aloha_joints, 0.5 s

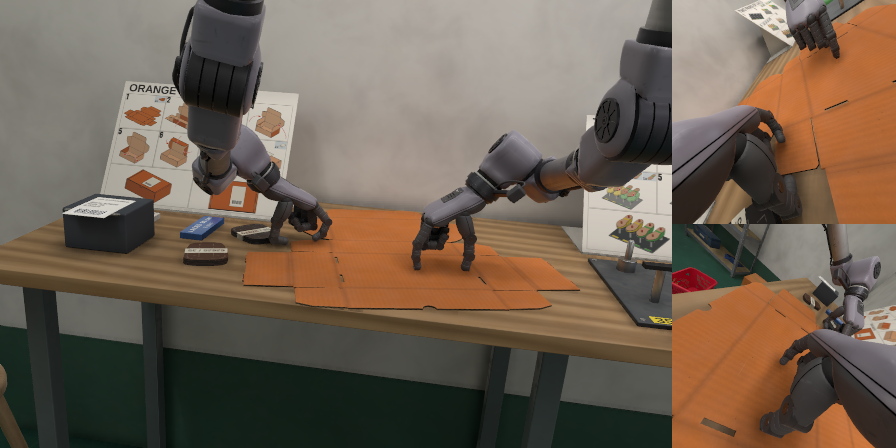R joints 1 -1 69 -142 74 79, 357 -63 16, -1 0 -100, 1 100 0, 49, tips 16 2 124, 24 89 125, 5 44 74, -11 40 66, -27 38 60. L joints 14 12 44 -118 58 78, 465 191 3, 3 -7 -100, -41 91 -8, 29, tips 15 -16 108, 24 -77 109, 5 -44 75, -11 -40 66, -27 -38 60. Torso joints 648. Base. Camera -601 171 371, 96 -4 -29, -3 -100 6
[0.249, 0.207, 0.769, -2.053, 1.019, 1.360, 0.30, 0.015, -0.016, 0.108, 0.024, -0.077, 0.109, 0.005, -0.044, 0.075, -0.011, -0.040, 0.066, -0.027, -0.038, 0.060, 0.025, -0.015, 1.199, -2.475, 1.292, 1.374, 0.51, 0.016, 0.002, 0.124, 0.024, 0.089, 0.125, 0.005, 0.044, 0.074, -0.011, 0.040, 0.066, -0.027, 0.038, 0.060, 0.648, 0.000, 0.000, 0.000]

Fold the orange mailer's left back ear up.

[0.248, 0.186, 0.779, -2.079, 1.008, 1.377, 0.31, 0.015, -0.016, 0.108, 0.023, -0.077, 0.109, 0.005, -0.044, 0.074, -0.011, -0.040, 0.066, -0.027, -0.038, 0.059, 0.026, -0.015, 1.170, -2.478, 1.264, 1.352, 0.45, 0.015, 0.009, 0.125, 0.024, 0.083, 0.126, 0.005, 0.044, 0.073, -0.011, 0.040, 0.065, -0.027, 0.038, 0.059, 0.647, 0.000, 0.000, 0.000]
